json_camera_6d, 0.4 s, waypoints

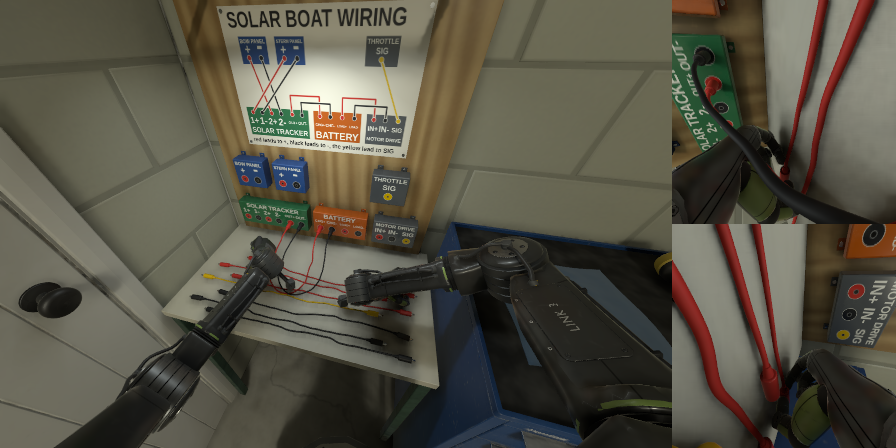R 218 213 661, 76 60 26, 23 -61 75, 3, tips 18 34 105, 18 59 108, 6 45 63, -10 43 56, -22 42 51. L -284 119 774, -75 34 57, -29 60 -74, 13, tips 17 -25 107, 20 -61 108, 6 -44 65, -10 -42 57, -23 -41 52. Base. Head -2 39. Camera 585, 0 -78 -63
{"right": {"position": [0.218, 0.213, 0.661], "rotation": [-0.610, 0.512, 0.605, 0.232, -0.615, 0.754], "gripper": 0.003, "thumb": [0.018, 0.034, 0.105], "index": [0.018, 0.059, 0.108], "middle": [0.006, 0.045, 0.063], "ring": [-0.010, 0.043, 0.056], "little": [-0.022, 0.042, 0.051]}, "left": {"position": [-0.284, 0.119, 0.774], "rotation": [0.598, 0.720, 0.354, -0.286, 0.603, -0.745], "gripper": 0.013, "thumb": [0.017, -0.025, 0.107], "index": [0.020, -0.061, 0.108], "middle": [0.006, -0.044, 0.065], "ring": [-0.010, -0.042, 0.057], "little": [-0.023, -0.041, 0.052]}, "base": [0.000, 0.000, 0.000], "head": [-0.034, 0.682]}

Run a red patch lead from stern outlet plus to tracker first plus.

{"right": {"position": [0.218, 0.216, 0.662], "rotation": [-0.611, 0.517, 0.600, 0.230, -0.609, 0.759], "gripper": 0.000, "thumb": [0.018, 0.041, 0.102], "index": [0.020, 0.050, 0.103], "middle": [0.006, 0.045, 0.063], "ring": [-0.010, 0.043, 0.056], "little": [-0.021, 0.042, 0.051]}, "left": {"position": [-0.284, 0.114, 0.769], "rotation": [0.597, 0.722, 0.351, -0.286, 0.600, -0.747], "gripper": 0.013, "thumb": [0.017, -0.028, 0.105], "index": [0.017, -0.069, 0.107], "middle": [0.006, -0.044, 0.073], "ring": [-0.010, -0.040, 0.064], "little": [-0.021, -0.039, 0.058]}, "base": [0.000, 0.000, 0.000], "head": [-0.032, 0.681]}
